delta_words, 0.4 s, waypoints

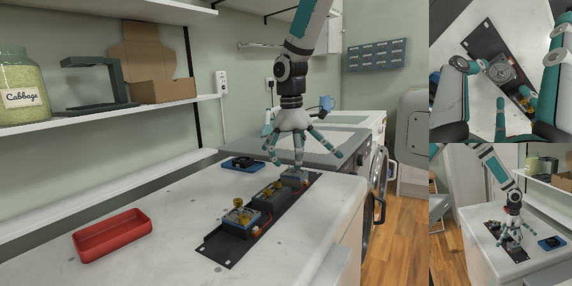R 203 235 658, 0 100 -1, -66 0 -75, 79, tips 0 -48 146, 113 -37 129, 28 39 147, -28 38 146, -112 -36 129. Base. Camera 313, -3 24 97, 99 11 0

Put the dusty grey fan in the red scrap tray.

R down 10 near 1 tipaway 0 open 1t500501500i499500500m500499500r500500500l501500501 B500500500
